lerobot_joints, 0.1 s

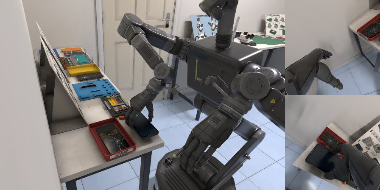R joints 124 15 -114 119 -115 75 -68, 455 -3 842, 0 0 -100, 100 -4 0, 75, tips 15 2 125, 24 92 126, 6 93 125, -10 42 56, -22 42 51. L joints 69 68 -32 128 68 -96 47, 453 302 938, 0 0 -100, -100 0 0, 96, tips 15 12 123, 21 -106 124, 4 -106 125, -13 -107 122, -28 -104 102. Torso joints 170. Base. Camera 815 553 1341, -47 -73 -49, -85 52 6
{"right_j1.pos": 124.3, "right_j2.pos": 15.4, "right_j3.pos": -113.5, "right_j4.pos": 119.3, "right_j5.pos": -114.7, "right_j6.pos": 74.9, "right_j7.pos": -67.8, "right_grip.pos": 78, "right_thumb_x.pos": 15.1, "right_thumb_y.pos": 2.2, "right_thumb_z.pos": 125.1, "right_index_x.pos": 23.9, "right_index_y.pos": 92.2, "right_index_z.pos": 125.7, "right_middle_x.pos": 6.0, "right_middle_y.pos": 92.6, "right_middle_z.pos": 125.3, "right_ring_x.pos": -9.8, "right_ring_y.pos": 42.0, "right_ring_z.pos": 56.2, "right_little_x.pos": -22.1, "right_little_y.pos": 42.1, "right_little_z.pos": 51.1, "left_j1.pos": 68.6, "left_j2.pos": 67.7, "left_j3.pos": -31.7, "left_j4.pos": 127.6, "left_j5.pos": 68.2, "left_j6.pos": -95.8, "left_j7.pos": 46.6, "left_grip.pos": 100, "left_thumb_x.pos": 15.0, "left_thumb_y.pos": 12.0, "left_thumb_z.pos": 123.1, "left_index_x.pos": 21.1, "left_index_y.pos": -105.7, "left_index_z.pos": 124.2, "left_middle_x.pos": 4.0, "left_middle_y.pos": -106.2, "left_middle_z.pos": 125.3, "left_ring_x.pos": -12.6, "left_ring_y.pos": -106.9, "left_ring_z.pos": 121.5, "left_little_x.pos": -28.2, "left_little_y.pos": -104.4, "left_little_z.pos": 102.2, "t1.pos": 170.5, "forward.pos": 0.0, "left.pos": 0.0, "turn_left.pos": 0.0}

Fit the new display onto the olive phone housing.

{"right_j1.pos": 125.0, "right_j2.pos": 18.1, "right_j3.pos": -113.9, "right_j4.pos": 120.9, "right_j5.pos": -114.9, "right_j6.pos": 74.5, "right_j7.pos": -68.8, "right_grip.pos": 63, "right_thumb_x.pos": 15.8, "right_thumb_y.pos": 18.5, "right_thumb_z.pos": 125.2, "right_index_x.pos": 22.7, "right_index_y.pos": 83.4, "right_index_z.pos": 125.8, "right_middle_x.pos": 5.9, "right_middle_y.pos": 85.0, "right_middle_z.pos": 125.1, "right_ring_x.pos": -9.9, "right_ring_y.pos": 41.7, "right_ring_z.pos": 56.4, "right_little_x.pos": -21.6, "right_little_y.pos": 41.3, "right_little_z.pos": 51.6, "left_j1.pos": 68.7, "left_j2.pos": 67.6, "left_j3.pos": -31.7, "left_j4.pos": 127.6, "left_j5.pos": 68.2, "left_j6.pos": -95.9, "left_j7.pos": 46.6, "left_grip.pos": 100, "left_thumb_x.pos": 15.0, "left_thumb_y.pos": 12.0, "left_thumb_z.pos": 123.1, "left_index_x.pos": 21.1, "left_index_y.pos": -105.7, "left_index_z.pos": 124.2, "left_middle_x.pos": 4.0, "left_middle_y.pos": -106.2, "left_middle_z.pos": 125.3, "left_ring_x.pos": -12.6, "left_ring_y.pos": -106.9, "left_ring_z.pos": 121.5, "left_little_x.pos": -28.2, "left_little_y.pos": -104.4, "left_little_z.pos": 102.2, "t1.pos": 170.5, "forward.pos": 0.0, "left.pos": -0.1, "turn_left.pos": 0.0}
